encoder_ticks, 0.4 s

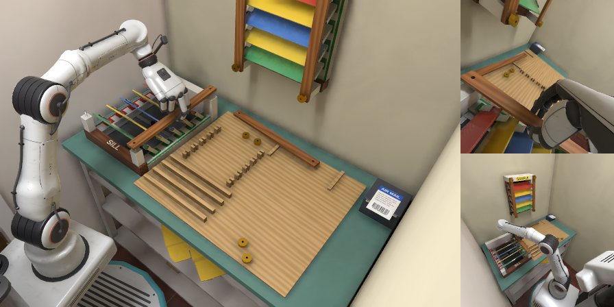R joints -3 20 81 -70 111 74, 617 -98 156, 0 1 -100, -23 -97 -1, 28, tips 21 41 176, 33 90 178, 9 90 178, -14 61 79, -31 59 72. Torso joints 347. Base. Camera -261 -710 1034, 64 28 -72, 42 -91 2
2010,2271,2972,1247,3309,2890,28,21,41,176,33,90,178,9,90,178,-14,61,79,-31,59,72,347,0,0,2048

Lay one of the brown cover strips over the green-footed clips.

2008,2274,2982,1254,3295,2905,13,23,71,167,32,76,173,8,76,172,-14,60,79,-31,59,73,347,0,0,2048
